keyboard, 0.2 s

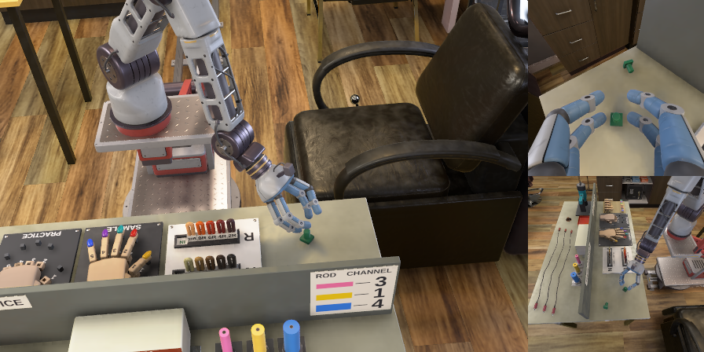R 44 1009 901, 64 65 -41, -54 0 -84, 31, tips 18 -23 146, 18 24 147, -18 24 146, -18 -23 146. Camera 1077, -4 69 72, 100 5 0

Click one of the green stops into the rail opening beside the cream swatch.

> d1 f3 s1 x1 index 0 -2 0
